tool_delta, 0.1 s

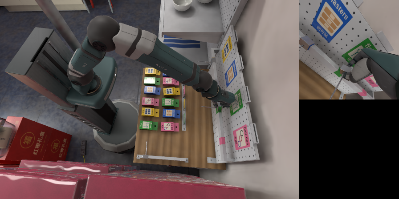R 280 692 268, 7 99 -12, 99 -8 -10, 7, tips 16 31 124, 16 61 125, 7 45 63. Base. Camera 981, -7 91 41, 100 7 0

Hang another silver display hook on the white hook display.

R498502507503498496493t501510497i502490497m500499501
